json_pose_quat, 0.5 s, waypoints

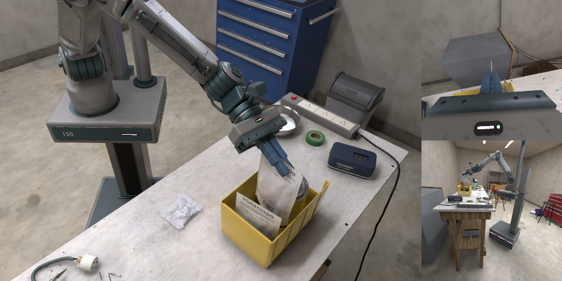R 511 544 1135, 72 54 -43, 60 -80 0, 3. Camera 933 396 1589, -74 0 -67, -1 100 1
{"arm": {"position": [0.511, 0.544, 1.135], "rotation": [0.170, -0.803, -0.267, -0.505], "gripper": 0.003}}

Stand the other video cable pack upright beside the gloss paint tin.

{"arm": {"position": [0.508, 0.545, 1.045], "rotation": [0.171, -0.805, -0.266, -0.502], "gripper": 0.000}}
